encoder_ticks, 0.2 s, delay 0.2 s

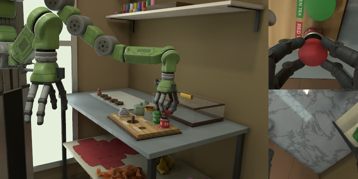R joints 36 -41 73 85 110 159 -16, 324 -374 209, 0 0 -100, 0 100 0, 126, tips 18 -74 147, 18 74 147, -18 74 147, -18 -74 147. L joints -8 43 3 44 144 110 16, 642 119 105, -1 1 -100, 72 69 0, 22, tips 19 18 146, 18 -20 146, -18 -20 146, -18 19 146. Torso joints 840. Base. Camera 706 -1048 429, -18 96 -19, 98 19 3
2459,1580,2880,3013,3303,3858,1868,126,18,-74,147,18,74,147,-18,74,147,-18,-74,147,1956,2538,2083,2549,3685,3303,2234,22,19,18,146,18,-20,146,-18,-20,146,-18,19,146,840,0,0,2048

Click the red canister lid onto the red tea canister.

2459,1581,2880,3011,3303,3858,1868,126,18,-74,147,18,74,147,-18,74,147,-18,-74,147,1958,2540,2072,2543,3702,3274,2247,7,17,-4,136,20,13,129,-17,13,130,-17,-14,129,840,0,0,2048
